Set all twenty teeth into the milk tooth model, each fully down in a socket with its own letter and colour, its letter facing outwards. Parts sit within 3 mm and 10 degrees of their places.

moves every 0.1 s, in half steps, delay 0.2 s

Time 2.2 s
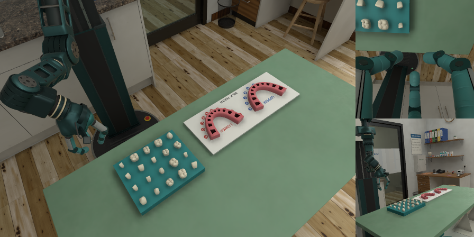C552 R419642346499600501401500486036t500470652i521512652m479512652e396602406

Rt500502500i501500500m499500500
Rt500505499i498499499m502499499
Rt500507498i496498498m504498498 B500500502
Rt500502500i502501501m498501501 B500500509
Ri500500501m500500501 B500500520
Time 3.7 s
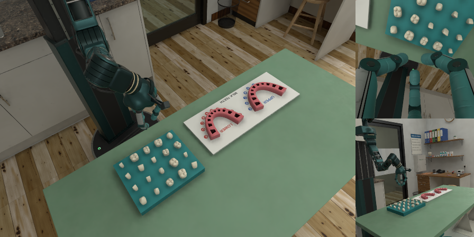C552 R464641368500600500412500453025t500479652i518510652m482510652e419603415

B500500583
B500500580
B500500577
B500500572
B500500565
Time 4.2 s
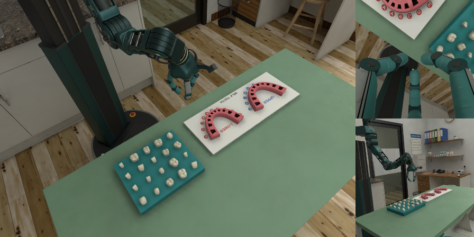C552 R492641395500600500428500431025t500479652i518510652m482510652e437603430

B500500558
B500500550
B500500541
R499500497 B500500531
B500500521
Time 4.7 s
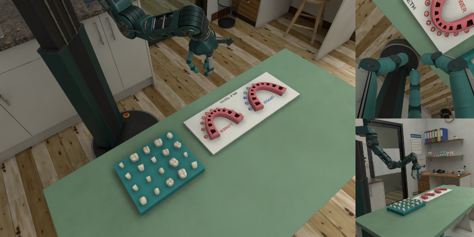C552 R509641423500600500445500416025t500479652i518510652m482510652e447603444

R499500497 B500500510
R499500497 B505500502
B516500499
B530500499
B543500500
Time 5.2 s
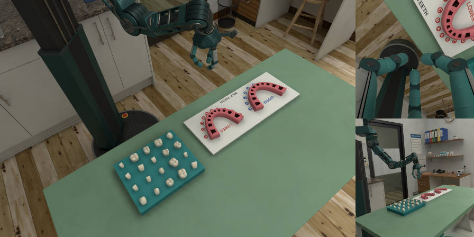C552 R512641431500600500451500413025t500479652i518510652m482510652e450603449

B553500500
B560500500
B563500500
B562500500
B556500500
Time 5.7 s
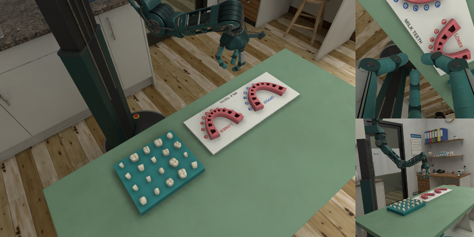C552 R536641428500600500451500413025t500479652i518510652m482510652e473603445

B548500500
B536500500
B522500500
B508500498
B501500490
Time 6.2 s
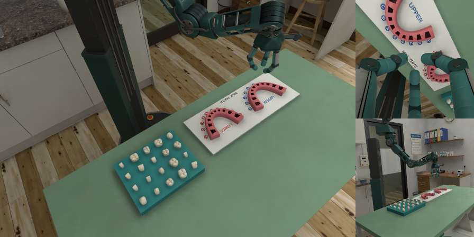C552 R565642424499600500451500413025t500479652i518510652m482510652e500603442

B499500475
R496498499 B499500458
B499500444
R504504495 B500500435
R499502496500502500500 B500500429
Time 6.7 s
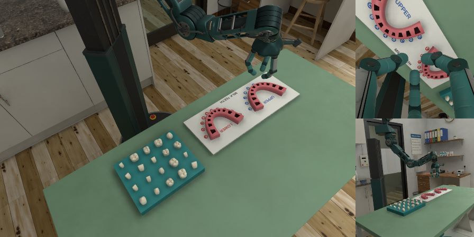C552 R559641413500600500444500417025t500479652i518510652m482510652e500603437

R496498499 B500500428
B500500430
B500500437
B500500446
B500500460
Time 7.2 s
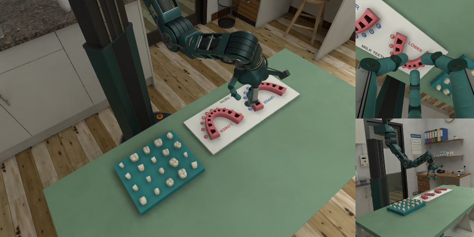C552 R539641382500600500424500435025t500479652i518510652m482510652e488603421

B500500475
R501500503
R502500505
hold
R502500501
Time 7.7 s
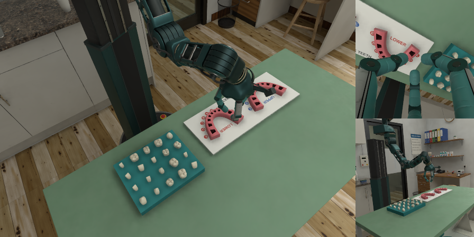C552 R529641371500600500418500443025t500479652i518510652m482510652e481603415

hold
hold
hold
hold
R489500494500502500500
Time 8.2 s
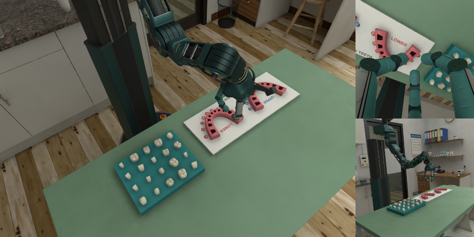C552 R530641372500600500418500443025t500479652i518510652m482510652e481603415

R477500487502506501500
R455500473504512501500
R432500458504516501500
R412500449501522503500
R401500445501526503500
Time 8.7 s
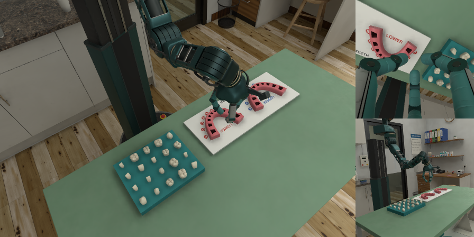C552 R523641368499600501415500448025t500479652i518510652m482510652e479603414

R394500447502528501500
R393498450502528501500
R391500454501528503500
R390500458499528502500
R388500462497528501500
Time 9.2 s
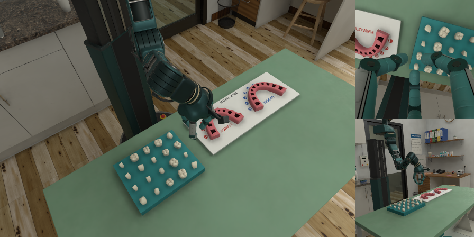C552 R499641356499600503406501467025t500479652i518510652m482510652e465603409

R387500465497528501500
R386500469497530501500
R388500474497530501500
R403500480497524501500
R423498485497520501500
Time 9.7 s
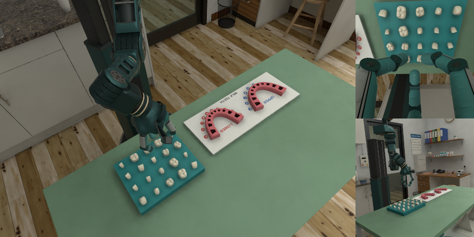C552 R470641345500600502400500493025t500479652i518510652m482510652e451603406

R448498490496514501500
R469500493497508501500
R486500497
hold
R500500500498500499500
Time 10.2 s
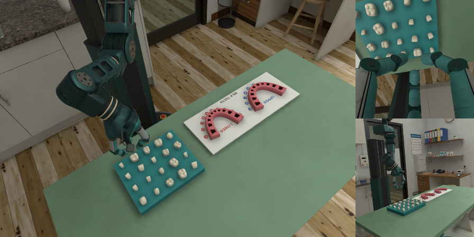C552 R451641342500600500400500510025t500479652i518510652m482510652e442603406

hold
R500500500500500500500
hold
hold
R502500501
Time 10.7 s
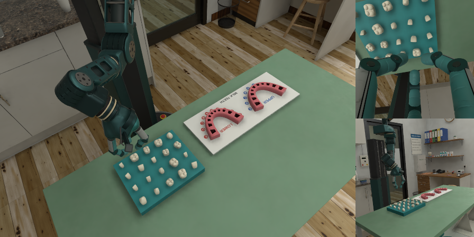C552 R451641341500600500400500510025t500479652i518510652m482510652e442603406

R502508501e500510500
R500522500e500524500
R500538500e500538500
R500550500e499544502
R500554500e501546503
R500548500e499544502
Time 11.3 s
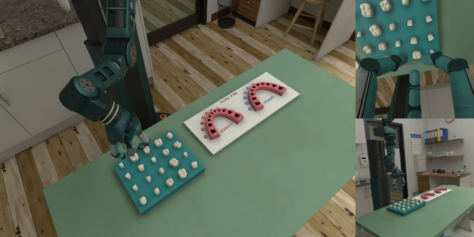C552 R451647341500600500400500510025t500479652i518510652m482510652e442607406

R500544500e500544500
R499544502e500544500
R499542502e500544500
R500540500e500542500
R500530500e501540498
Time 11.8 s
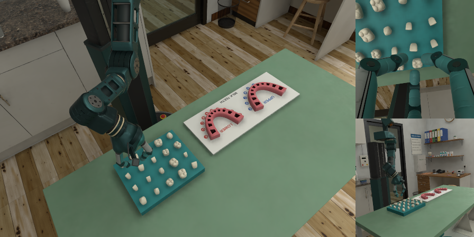C552 R451660342500600500400500510025t500479652i518510652m482510652e442619406

R500516500e501526498
hold
hold
hold
hold
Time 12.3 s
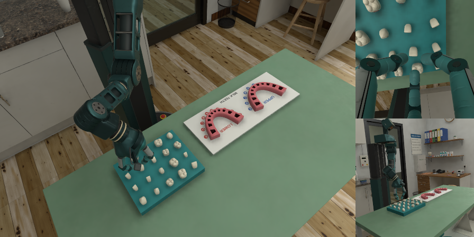C552 R451665341500600500400500510025t500479652i518510652m482510652e442627406

R503528503500504500500
R502554507500506500500
R501558509500506500500
R501546504
R501538503
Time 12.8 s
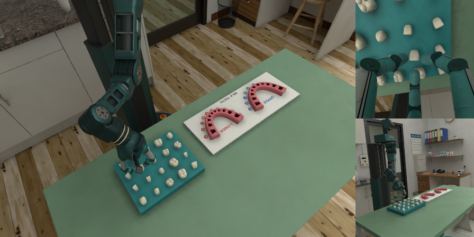C552 R451671342500600500401500512025t500479652i518510652m482510652e442628408

R500530500
R500522500
R500516500
hold
hold
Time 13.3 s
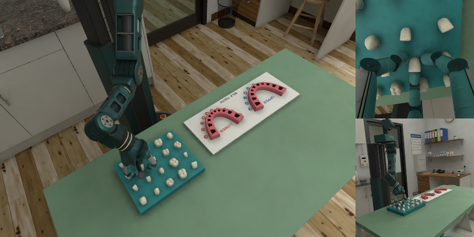C552 R451680343500600500401500513025t500479652i518510652m482510652e442630410

R500504500
R500502500t500502501i499499501m501499501
Rt500504500i497498500m503498500
Rt500505500i496498500m504498500
Rt500506500i496497500m504497500
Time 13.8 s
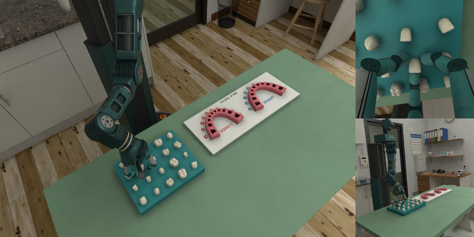C552 R451680343500600500401500513024t500480653i518510653m482510652e442630410

Rt500505500i496498500m504498500
Rt500501500i496498500m502499500
Rt500503498i496498498m504498498
Rt500506496i492496495m508495495
R499502502t500507496
R499494502t500506497
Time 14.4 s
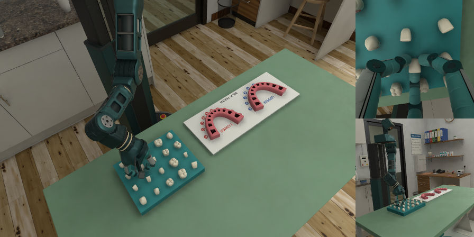C552 R451680343500600499401500513015t500485653i514508653m486508653e442630410

R500486500
R500472500
R502462501
R512456502500496500500
R526454505503492499500
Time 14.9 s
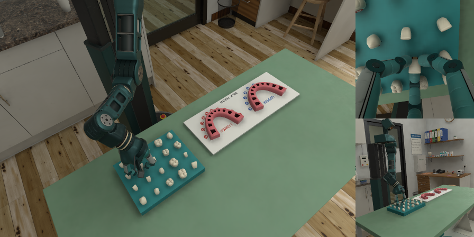C552 R451678343500600500401500513013t500486652i513508652m487508652e442630410

R550456514504490501500
R575460523504488501500
R597468533505486504500
R606476543505486504500
R611486553508486503500
